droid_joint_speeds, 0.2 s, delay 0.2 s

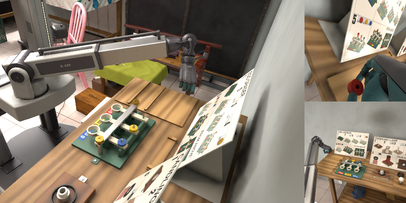R joints -37 103 281 -38 -100 83, 720 371 41, 1 0 -100, 60 -80 0, 7, tips 18 27 105, 18 66 105, 7 32 79, -8 30 72, -16 30 63. Torso joints 414. Base. Camera 1022 -488 658, -39 69 -61, 83 55 9

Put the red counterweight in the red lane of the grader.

[0.20, 0.16, -0.093, -0.02, -0.12, -0.13, 1.00, 0.000, 0.000, 0.000, 0.000, 0.000, 0.000, 0.000, 0.000, -0.012, 0.001, -0.003, -0.011, -0.001, 0.001, -0.008, 0.000, 0.000, 0.000, 0.00]
